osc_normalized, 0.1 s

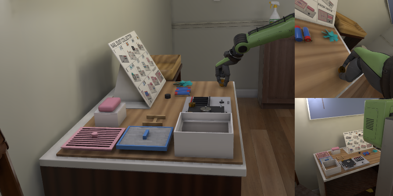R 427 -505 806, 0 0 -100, 56 -83 0, 8, tips 15 31 124, 16 64 125, 6 43 71, -10 41 63. Base. Camera 571 1081 1238, 13 -95 -30, -99 -12 -6

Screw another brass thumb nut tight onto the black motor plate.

[0.000, 0.000, 0.000, 0.000, 0.000, 0.000, 1.00, 0.000, 0.000, 0.000, 0.000, 0.000, 0.000, 0.000, 0.000, 0.000, 0.000, 0.000, 0.000, 0.000, 0.000, 0.000]
